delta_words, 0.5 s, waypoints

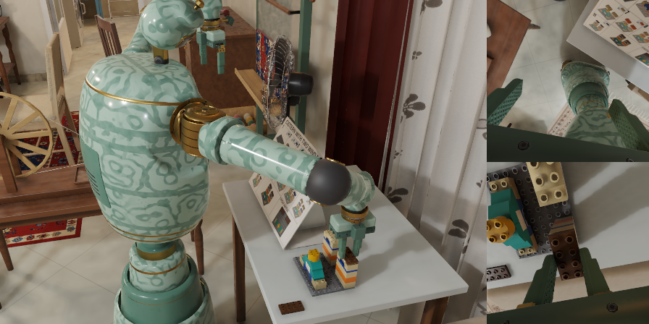R 280 823 961, 0 100 -1, 97 1 24, 31. L -109 448 1470, 0 100 2, 53 2 -85, 110. Base. Camera 932, -1 49 87, 100 1 0

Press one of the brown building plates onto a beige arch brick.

R left 1 down 4 tipaway 0 close 10 L right 0 B500500500
